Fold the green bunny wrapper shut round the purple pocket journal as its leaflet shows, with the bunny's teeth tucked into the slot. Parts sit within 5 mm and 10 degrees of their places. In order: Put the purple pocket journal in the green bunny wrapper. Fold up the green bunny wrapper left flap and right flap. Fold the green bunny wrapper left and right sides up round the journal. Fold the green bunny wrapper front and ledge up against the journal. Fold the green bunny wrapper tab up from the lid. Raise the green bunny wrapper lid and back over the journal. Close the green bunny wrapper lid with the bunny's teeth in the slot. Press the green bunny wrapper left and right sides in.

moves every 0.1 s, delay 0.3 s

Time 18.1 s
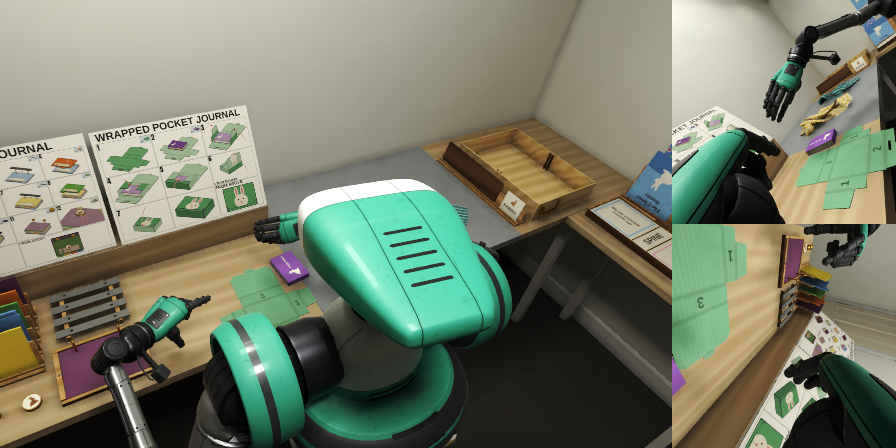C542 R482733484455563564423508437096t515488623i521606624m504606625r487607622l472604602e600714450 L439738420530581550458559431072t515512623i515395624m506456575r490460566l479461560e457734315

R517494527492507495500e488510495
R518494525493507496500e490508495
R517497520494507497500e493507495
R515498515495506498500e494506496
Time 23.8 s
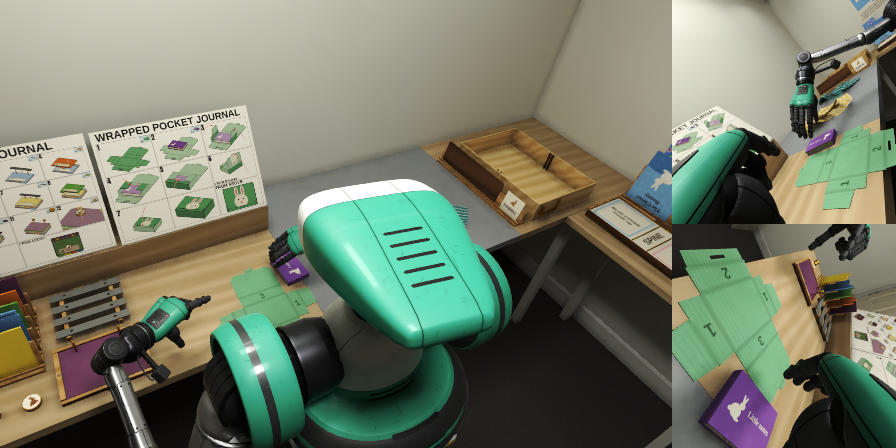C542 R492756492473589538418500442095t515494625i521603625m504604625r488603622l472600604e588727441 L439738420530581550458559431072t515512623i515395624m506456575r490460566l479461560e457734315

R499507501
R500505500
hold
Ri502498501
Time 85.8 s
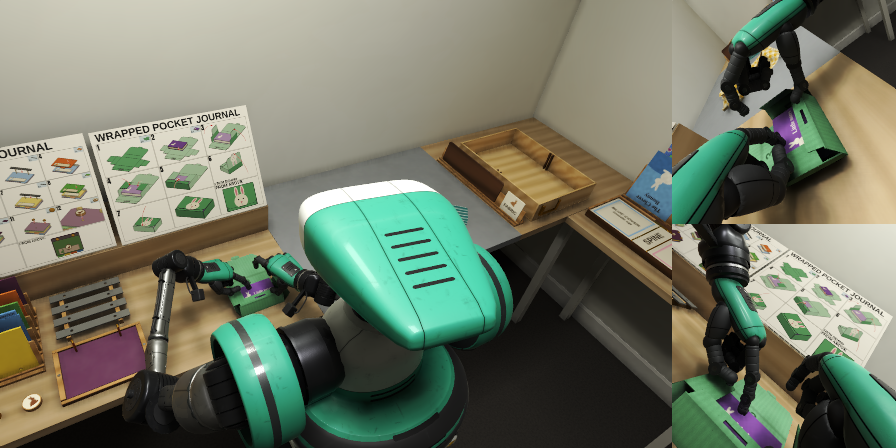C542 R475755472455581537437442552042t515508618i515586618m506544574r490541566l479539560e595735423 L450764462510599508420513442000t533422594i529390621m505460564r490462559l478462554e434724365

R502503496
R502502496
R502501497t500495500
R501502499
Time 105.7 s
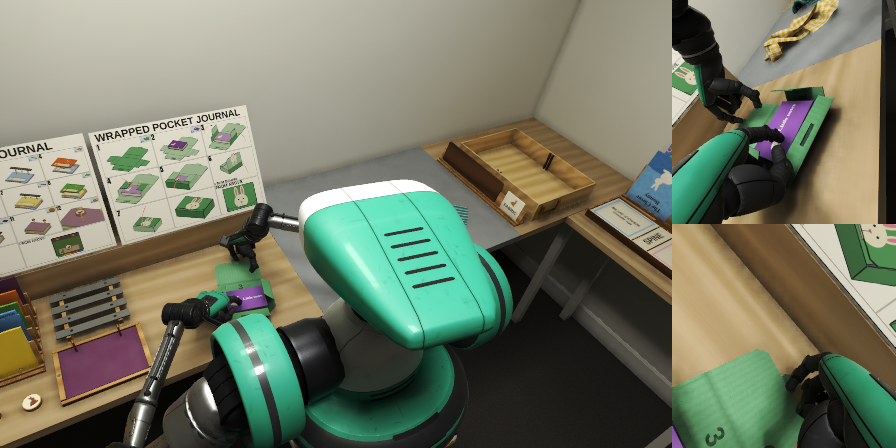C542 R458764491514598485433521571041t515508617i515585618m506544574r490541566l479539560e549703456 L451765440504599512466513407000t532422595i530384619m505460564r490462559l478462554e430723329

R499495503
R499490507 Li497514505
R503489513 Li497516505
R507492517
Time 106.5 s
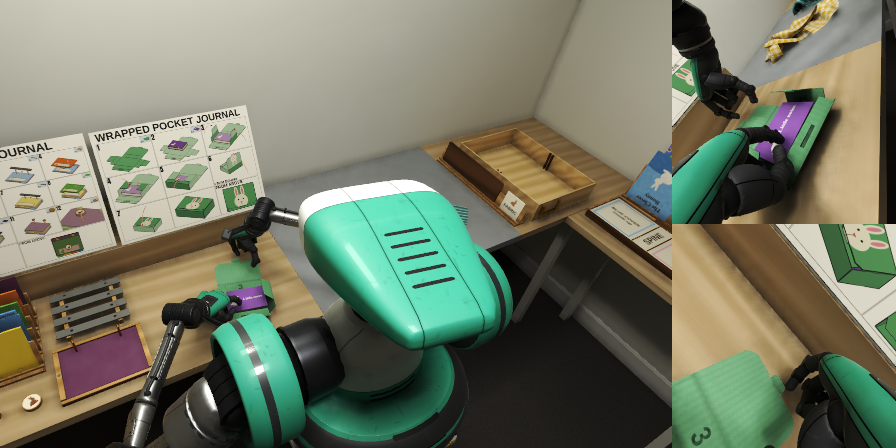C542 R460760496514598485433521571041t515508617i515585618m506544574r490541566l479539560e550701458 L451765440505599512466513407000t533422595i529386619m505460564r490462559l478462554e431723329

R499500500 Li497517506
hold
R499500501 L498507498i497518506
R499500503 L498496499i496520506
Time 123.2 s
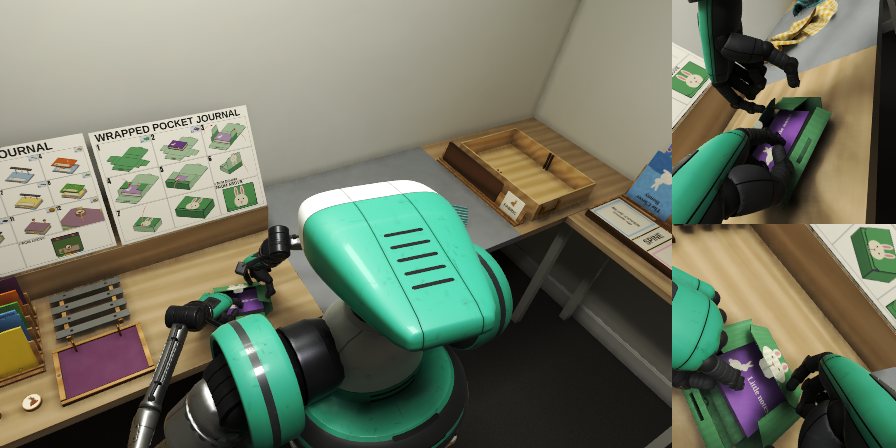C542 R472752464516598486430521568042t515508617i515586618m506544574r490541566l479539560e567704461 L453764438505599513467514407000t533422594i529390621m505460564r490462559l478462554e433724327

R497511540496489494500
R499529520494491491500 Lt499501501i501509503
R501536500495494492500
R503528488497498496500
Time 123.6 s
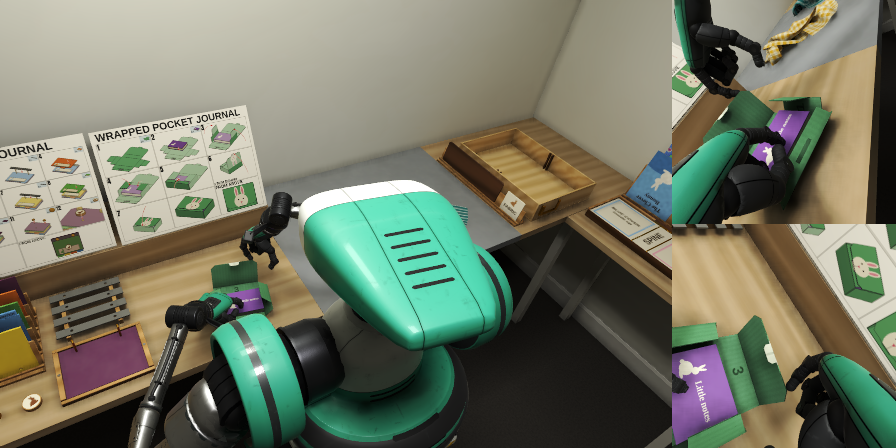C542 R471747484522596485420527553042t515508617i515586618m506544574r490541566l479539560e561698463 L453764438504599513467514407000t533421594i529390621m505460564r490462559l478462554e433724327

R504517487499499498500
R502507494
hold
Li500510504
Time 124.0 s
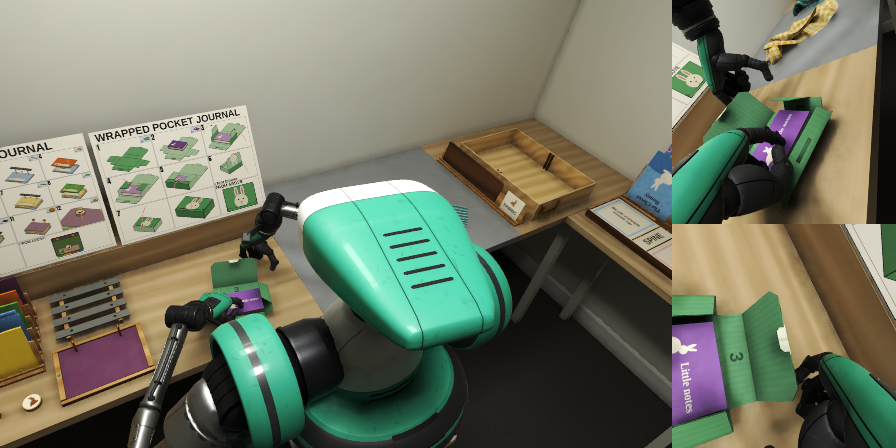C542 R472759483533593481419538546042t515508617i515586618m506544574r490541566l479539560e558701460 L453764438505599513467514407000t532422594i529390621m505460564r490462559l478462554e433724327

Lt501500500
R501504498
R503509495500501500500
R503511493
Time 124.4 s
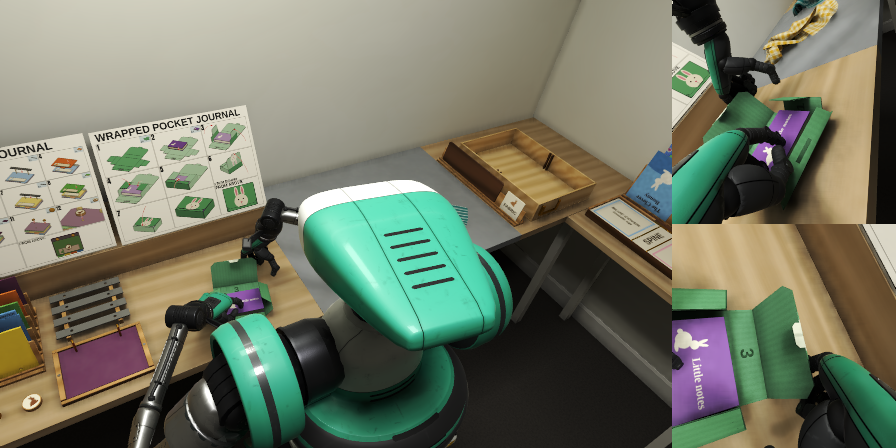C542 R472760482533592481419538545042t515508617i515586618m506544574r490541566l479539560e558701460 L453764438505599513467514407000t532422595i529390621m505460564r490462559l478462554e433724327

R502509493
R501506494
R502505493
R502504494
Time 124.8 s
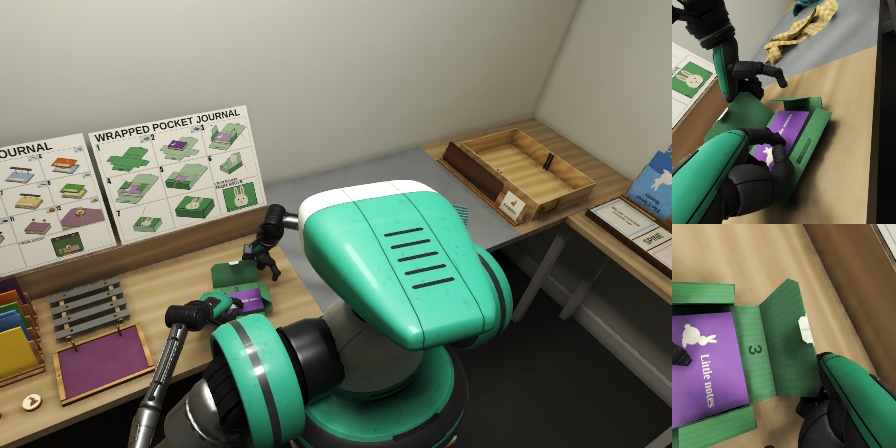C542 R474763479533593481420538546042t515508617i515585618m506544574r490541566l479539560e559703460 L453764438505599513467514407000t533422594i529390622m505460564r490462559l478462554e433724327

R502504497 Li500509503
hold
Ri501501500
hold
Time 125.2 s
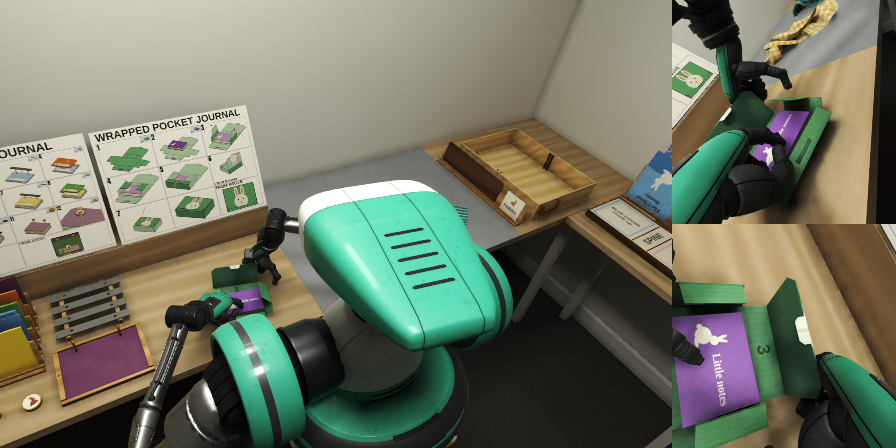C542 R474764477532593482420537547041t515508617i514585618m506544574r490541566l479539560e561704460 L453764438505599513467514407000t533422594i529390622m505460564r490462559l478462554e433724327

R501503499i502501501
R502501497 Li501509502
R502500496
R501501495i501500501
hold
R500501497 Lt499500500i500510503
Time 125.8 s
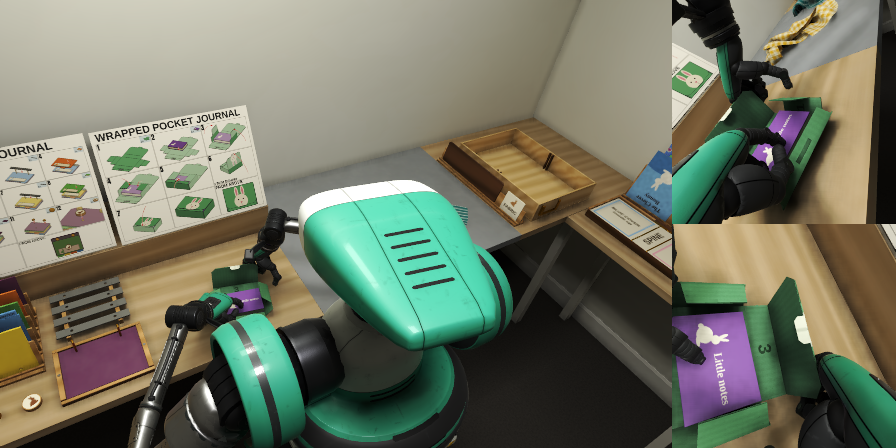C542 R474763477532593482420537547042t515508617i515587618m506544574r490541566l479539560e561704460 L453764438505599513467514407000t533422594i529390621m505460564r490462559l478462554e433724327

R500500498i502497500 Li500511503
R500498498
R500496498i502495500 Li500510504
R500495497i502494500
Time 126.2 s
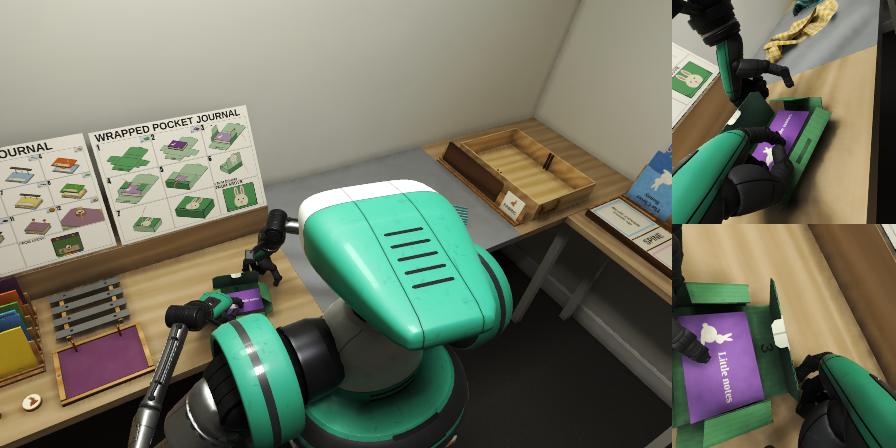C542 R475763476533593482420537547043t515508617i514589618m506544574r490541566l479539560e562704460 L453764438505599513467514407000t533422594i529390621m505460564r490462559l478462554e433724327

R500494496i502493500
R500494496
R500494495i503491500
R501494494
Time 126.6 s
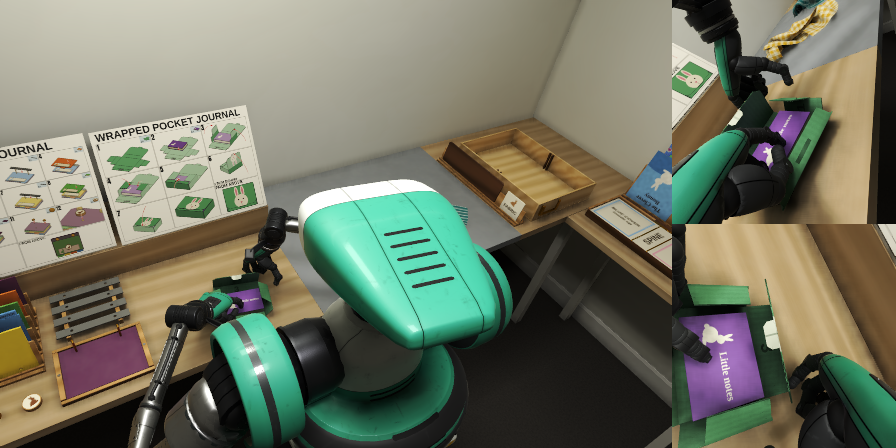C542 R475761475533593482420538547044t515508617i514589618m506544574r490541566l479539560e562703460 L453764438505599513467514407000t532422594i529391622m505460564r490462559l478462554e433724327

R501494493i503490500
R502496492e503496502
R502497492i503491500 Lt501500500
R502498493
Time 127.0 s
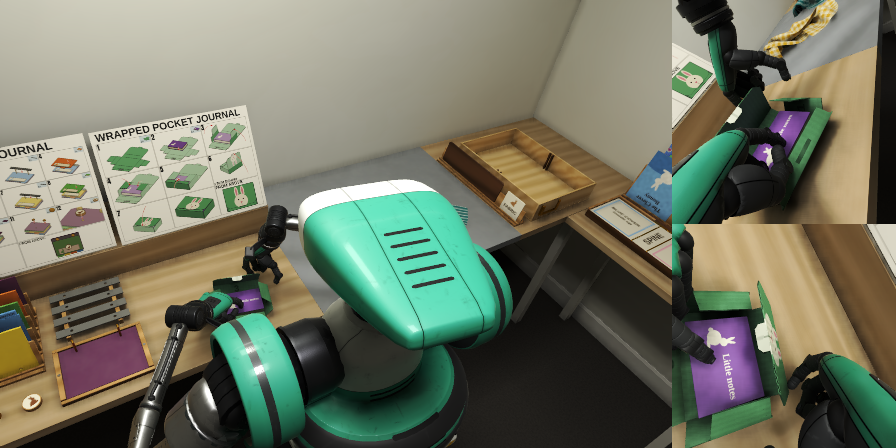C542 R475758474532593482420537547043t515508617i514588618m506544574r490541566l479539560e563703461 L453764438505599513467514407000t532422594i529391622m505460564r490462559l478462554e433724327

R501498499
R499500508i500497500 Li500510503
R495502519
R492505529i499501500
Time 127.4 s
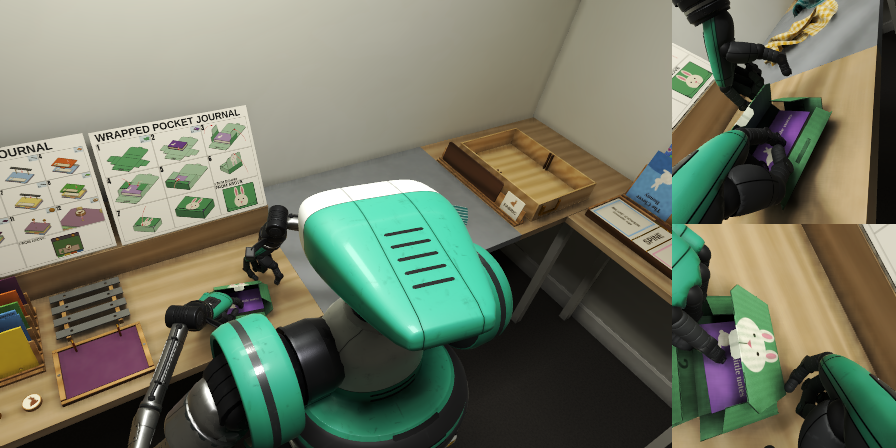C542 R476756471533593482420538546040t515508617i517582618m506544574r490541566l479539560e564702461 L453764438505599513467514407000t533422594i529390622m505460564r490462559l478462554e433724327

R493506527i499504500
R497504513i499505500
Ri499504500
R500500501 Lt499500501
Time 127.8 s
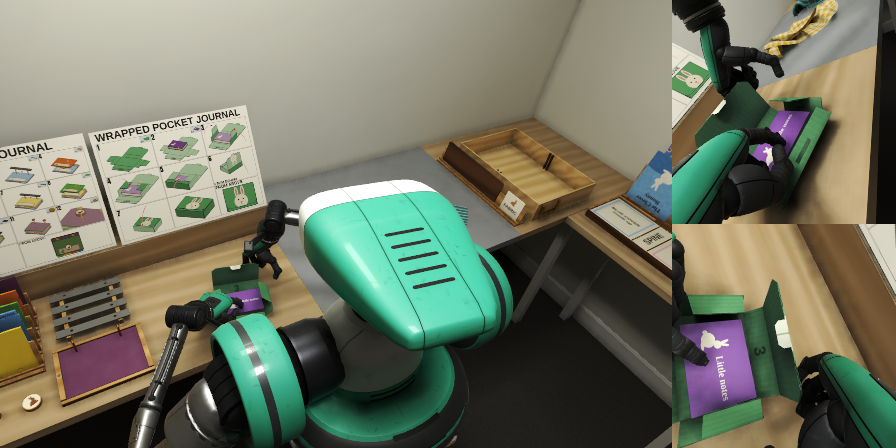C542 R474757480533592481420538546039t515508617i517580618m506544574r490541566l479539560e559701461 L453764438505599513467514407000t533422594i529390621m505460564r490462559l478462554e433724327

hold
R507500502501499502500 L499504498
R520499503503499505500 L498493498495501502500
R531498502505498509500 L492479499497504502500i500509502
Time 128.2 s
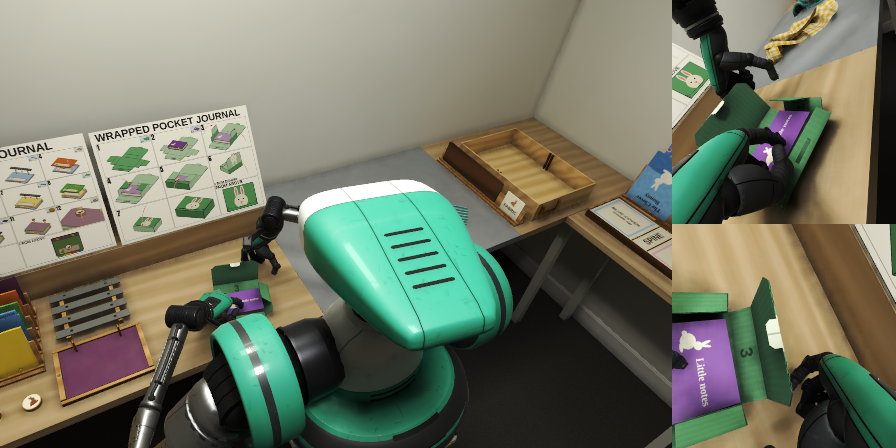C542 R473758482533592481420538546041t515508617i515585618m506544574r490541566l479539560e559700461 L453764438505599513467514407000t533422594i529390621m505460564r490462559l478462554e433724327

R534496498507498514500 L481466499500508501500
R530496491508498516500 L471468499501511499500i500494498e483484504
R522497485508497515500 L464481499502514498500i500492498
R513498482508497515500 L461493500503516497500i500492498
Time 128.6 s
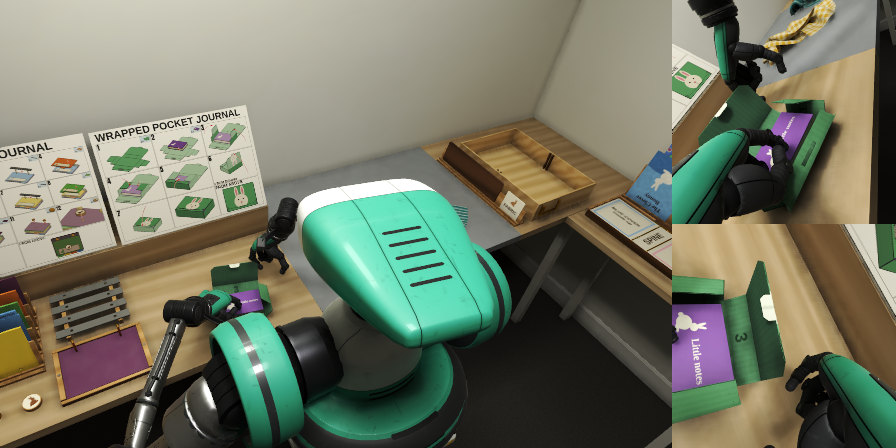C542 R482757483523596487415527546041t515508617i515585618m506544574r490541566l479539560e578703462 L450758438504599510463511408000t532422595i529399624m505460564r490462559l478462554e428720328

R507499480508498516500 L461499500504516498500
R503500479507498516500e530503486 L465504500506515500500
R500500481507498516500 L470507501508515502500
R497501484508499517500 L476511501510513504500
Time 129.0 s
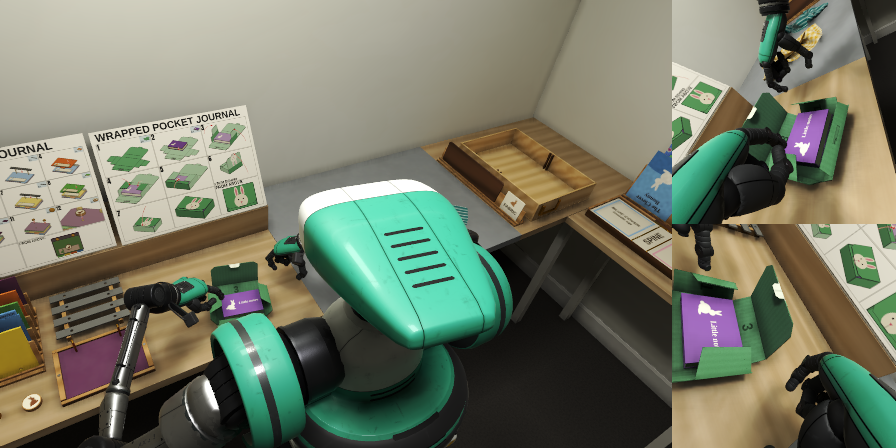C542 R490756478500600501410500544041t515508617i515585618m506544574r490541566l479539560e598705457 L435751437509599513445516418000t532422595i529391622m505460564r490462559l478462554e423716331

R493502487508499517500 L482515501511510506500
R488503489508498516500 L489520501512508508500
R482505490508498516500 L495524502513507508500
R479506492507499515500 L501525502511505507500
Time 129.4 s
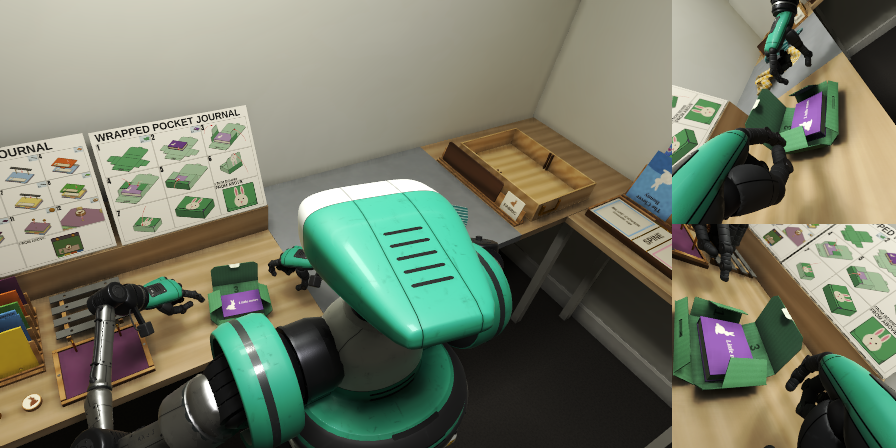C542 R489756470475596511413472540041t515508617i515585618m506544574r490541566l479539560e607709451 L423755437509597524428523434000t532422595i529391621m505460564r490462559l478462554e424717333

R478507493505500511500 L507524503507503505500
R484506495503500507500 L507517502504502503500
R492503498 L504508501
hold
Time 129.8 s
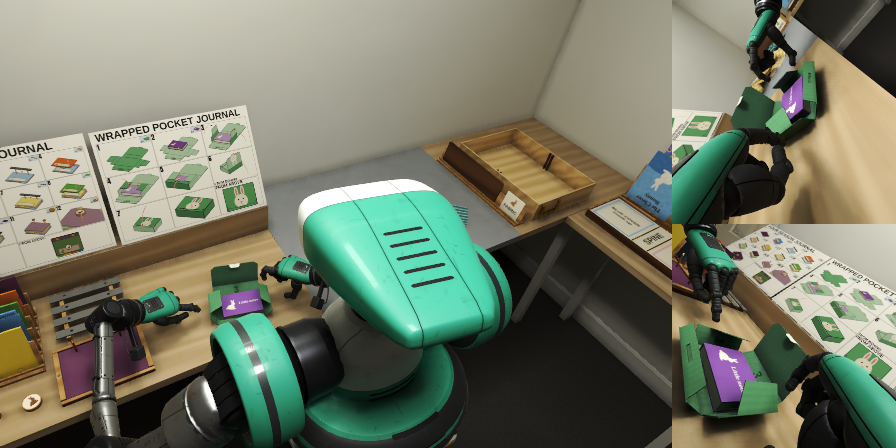C542 R480758466454587519420450534041t515508617i515585618m506544574r490541566l479539560e605720442 L421765438501592539420524445000t532422595i529391621m505460564r490462559l478462554e428722331

hold
hold
hold
hold
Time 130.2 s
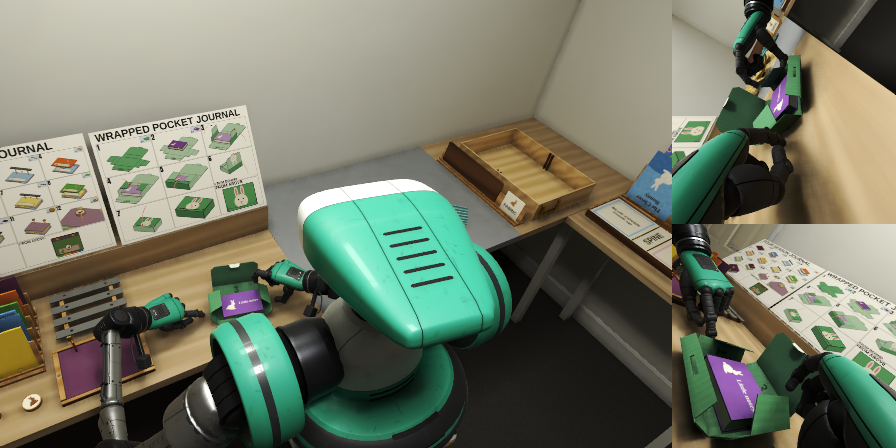C542 R477759465450584521423446533041t515508617i515585618m506544574r490541566l479539560e604722440 L422768439500591541419524446000t532422595i529391621m505460564r490462559l478462554e429722331

R501499499 L500499499
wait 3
R494503498 L508501502
R489505495 L515501504
R487503495 L515501503
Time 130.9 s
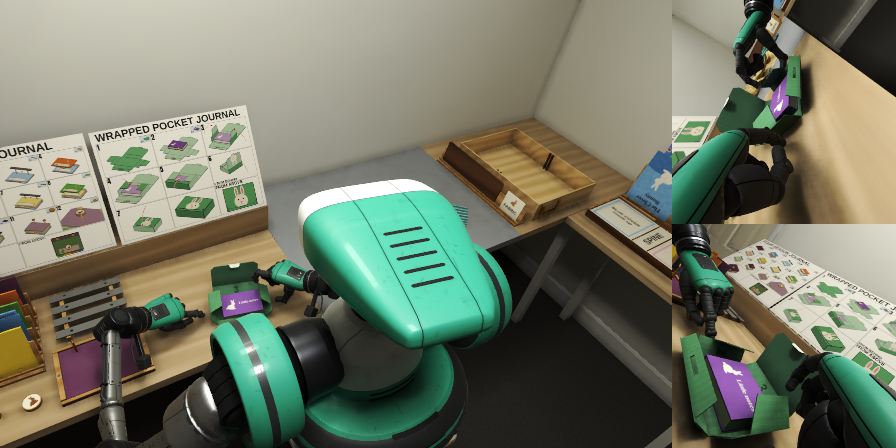C542 R477759465450584521423446533041t515508617i515585618m506544574r490541566l479539560e604722440 L422768439500591541419524446000t532422595i529391621m505460564r490462559l478462554e429722331

R487500496 L511501502
R488498497 L507501502
R488498497 L504500501
R490498497
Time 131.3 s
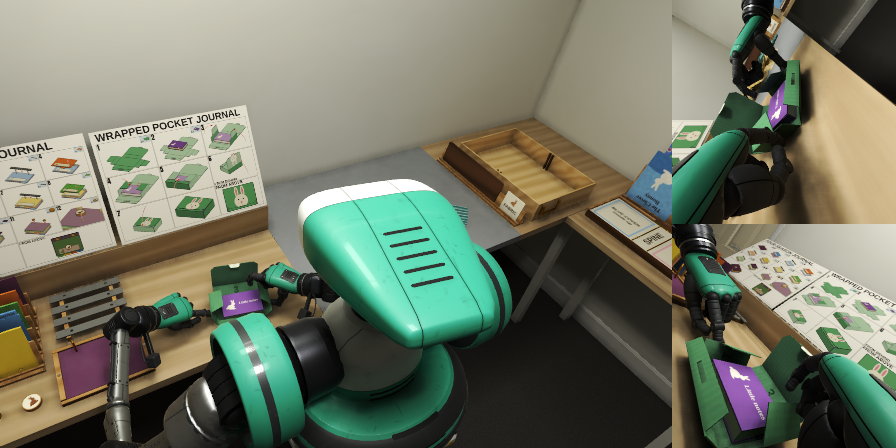C542 R472760463450584521422446533041t515508617i515585618m506544574r490541566l479539560e599725439 L428768440500591541419524446000t532422595i529391621m505460564r490462559l478462554e430723331

R493499498
R496499499 Li500498499
hold
R499500500 Li501497499
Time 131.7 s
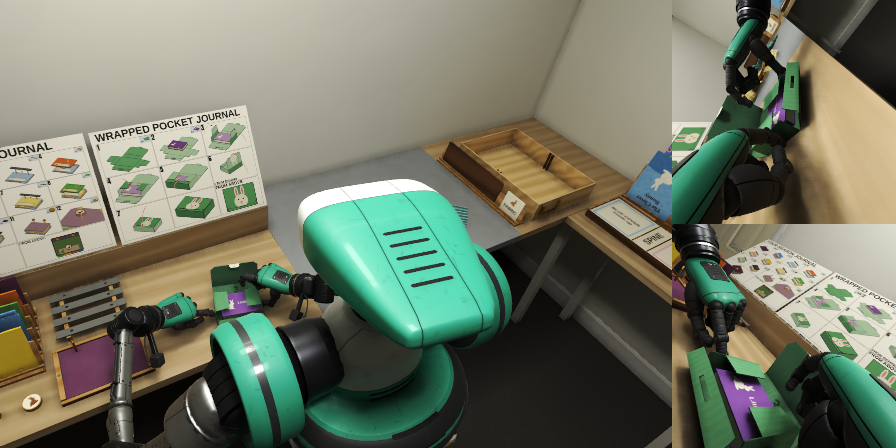C542 R468760462450584521422446533042t514508617i515585618m506544574r490541566l479539560e595727439 L429768441500591541419524446000t532422595i528392622m505460564r490462559l478462554e431724331

Li501497499
Li501496499
R500500500t502501500
R504500501 Li501495498
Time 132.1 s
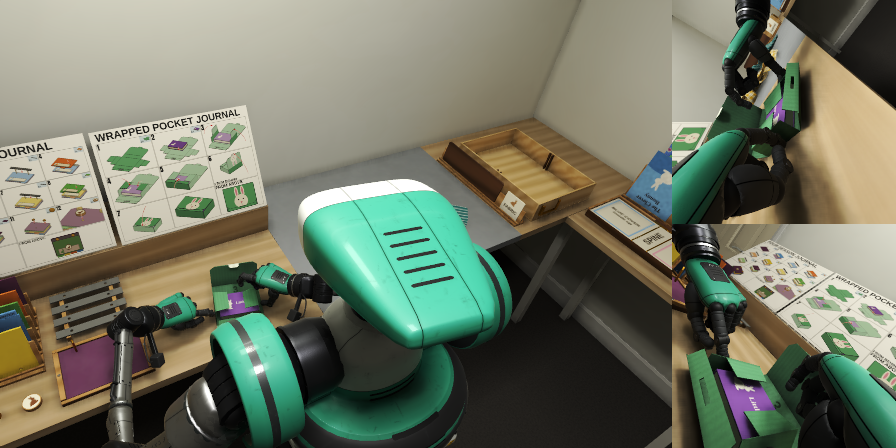C542 R467759462450584521422446533042t514507617i515585618m506544574r490541566l479539560e595727439 L429768441500591541419524446000t532422595i528392622m505460564r490462559l478462554e431724331

R508500501 L499500500
R513500502t502501500e512493502 L495499499i501496498
R517501504t501501500e516491502 L490497498
R517501505t499500500e516493500 L486496497i500501500
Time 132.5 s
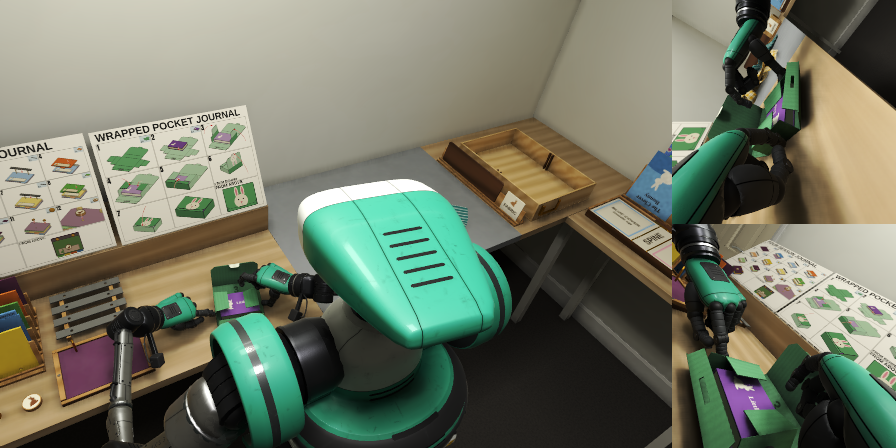C542 R469759462450584521422446533041t515508617i515585618m506544574r490541566l479539560e596726439 L429769441500591541419524446000t532422595i529389621m505460564r490462559l478462554e431724331

R515501504e514494499 L485496496i500503501
R509500502e508496499 L490497497
R503499500500499500500e503499500
L500500500
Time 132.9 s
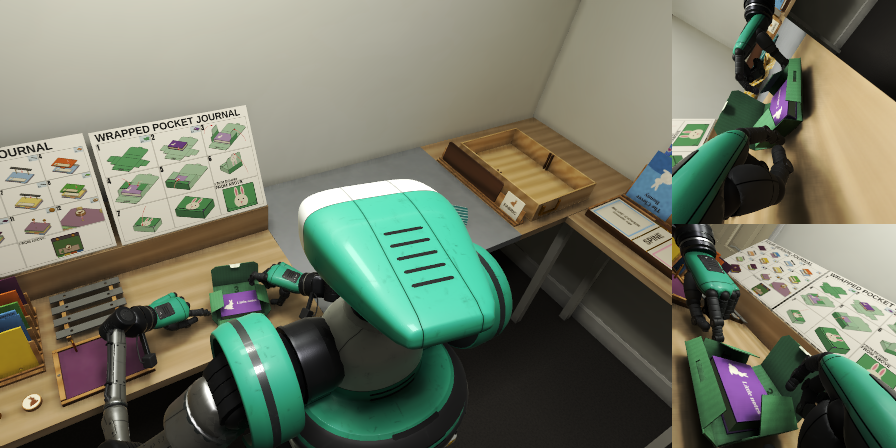C542 R476760464450584521423446533041t515509617i515585618m506544574r490541566l479539560e603723440 L424767439500591541419524446000t532422595i529389620m505460564r490462559l478462554e429722331

hold
R501499500500501500500 L500497500
R506497496501503500500 L499486500499499500500
R512494491501506501500 L499474500497497499500
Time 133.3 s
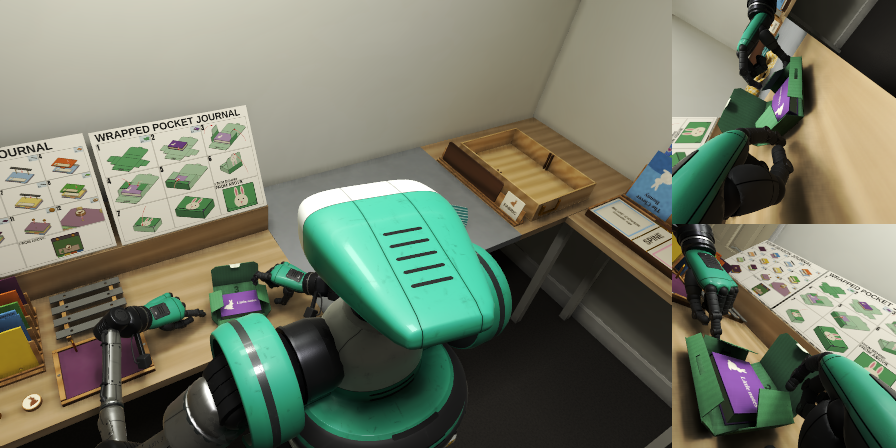C542 R477760464450584520422446532041t515508617i515585618m506544574r490541566l479539560e604723440 L423767439500591541419524446000t532422595i529390621m505460564r490462559l478462554e429722331

R515491485501509501500 L504467501493493497500
R516491481501511501500 L511468503489490496500
R512492478501512502500 L515476505488488495500
R507494477501513502500e499516466 L517486507487487495500
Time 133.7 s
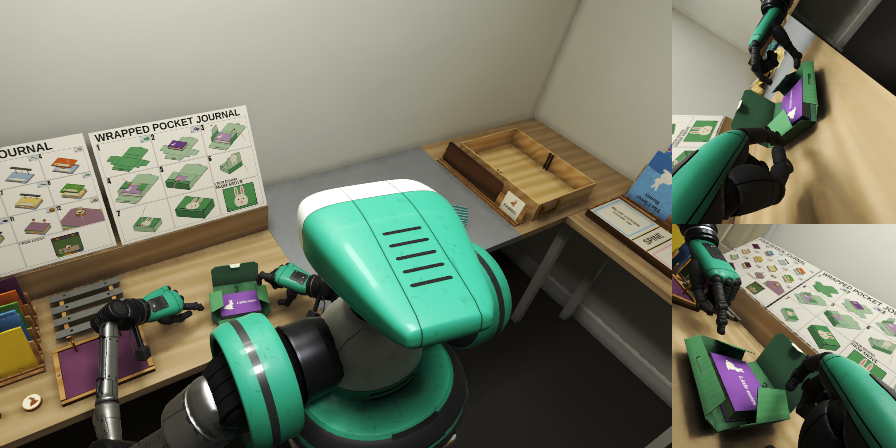C542 R481757460451584525426445538041t515509617i515585618m506544574r490541566l479539560e607725433 L423758439500593536423523441000t532422595i529390621m505460564r490462559l478462554e426719330

R500497475501513501500 L519491508487487495500
R495499474501512501500 L523494511488486496500
R489502477501512501500 L529497515490485497500
R483504482501512501500 L533502519491484498500
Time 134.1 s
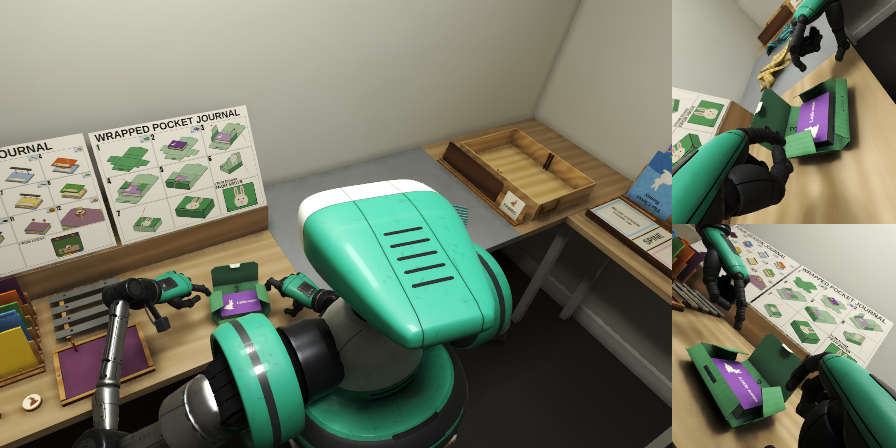C542 R485755450455582535435443550041t515509617i515585618m506544574r490541566l479539560e608732418 L430750441502598518437515424000t532422595i529390621m505460564r490462559l478462554e423717335

R476507491500511500500 L536512522494485500500
R472510499500509500500 L535522523496487502500
R477508506500506500500 L524527517498491501500
R486505511 L512526509
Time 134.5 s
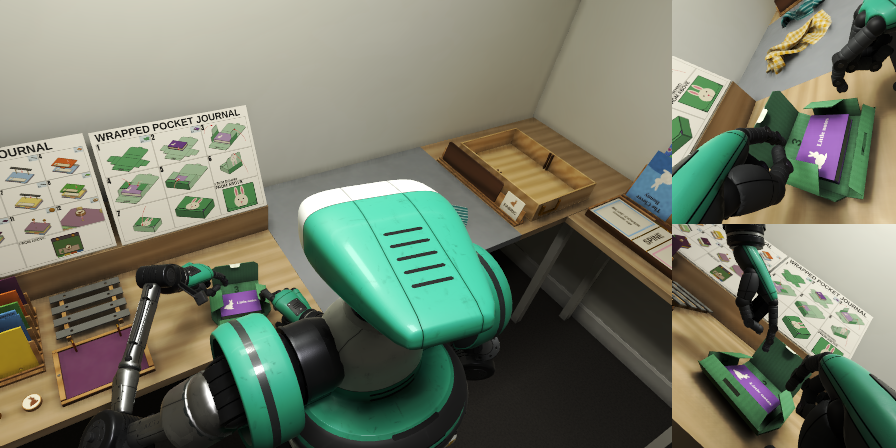C542 R479757443461581543445442560041t515508617i515585618m506544574r490541566l479539560e596740404 L444752449503600505456506410000t532422595i529390621m505460564r490462559l478462554e426721344

R494502511 L504521502500499500500
R498500508 L501514500
L500507499
hold
